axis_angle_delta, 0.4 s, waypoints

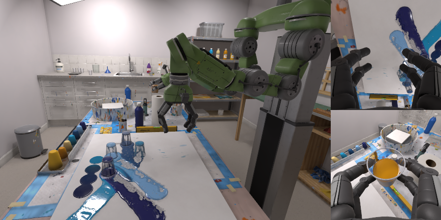R 600 -285 346, 66 -56 -50, -65 -76 0, 46, tips 18 -30 146, 18 32 146, -18 30 146, -18 -28 146. L 583 298 316, -1 0 -100, 100 1 -1, 62, tips 19 39 146, 18 -39 146, -18 -38 146, -18 39 146. Base. Camera 716 854 559, -16 -94 -31, -99 15 3

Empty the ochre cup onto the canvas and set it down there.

right position: -1.2 3.5 -2.8; rotation: 0.01 0.55 0.84 2.7; gripper: 3.1; thumb: 0.0 0.8 -0.2; index: 0.0 -1.4 -0.3; middle: 0.0 -1.3 -0.3; ring: 0.0 1.2 -0.3
left position: -0.1 -0.1 0.1; rotation: 0.37 -0.93 0.03 0.1; gripper: 6.3; thumb: 0.0 0.0 0.0; index: 0.0 0.0 0.0; middle: 0.0 0.0 0.0; ring: 0.0 0.0 0.0
base: 0.0 0.0 0.0
